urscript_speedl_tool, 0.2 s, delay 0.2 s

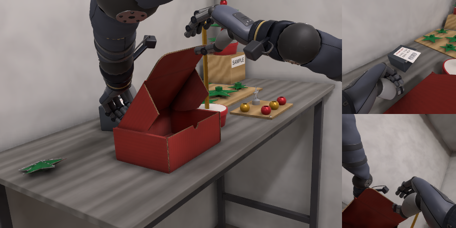R 47 82 828, -65 46 61, -37 -89 27, 24, tips 15 27 124, 21 66 125, 4 66 126, -12 67 122, -27 69 110. L -108 271 944, 35 90 27, 62 0 -79, 4, tips 15 -37 124, 21 -56 125, 4 -56 125, -12 -57 121, -27 -59 110. Base. Camera 1148, -2 28 96, 100 6 0

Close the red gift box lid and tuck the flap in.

speedl(in_tool([0.004, -0.031, 0.071, 0.03, 0.00, 0.03]), a=5) # right
rq_move(191) # right
set_thumb([0.000, 0.000, 0.000]) # right
set_index([0.000, 0.000, 0.000]) # right
set_middle([0.000, 0.000, 0.000]) # right
set_ring([0.000, 0.000, 0.000]) # right
set_little([0.000, 0.000, 0.000]) # right
speedl(in_tool([0.002, 0.003, -0.002, 0.00, 0.00, 0.00]), a=5) # left
rq_move(245) # left
set_thumb([0.000, 0.000, 0.000]) # left
set_index([0.000, 0.000, 0.000]) # left
set_middle([0.000, 0.000, 0.000]) # left
set_ring([0.000, 0.000, 0.000]) # left
set_little([0.000, 0.000, 0.000]) # left
set_base([0.000, 0.000, 0.00])
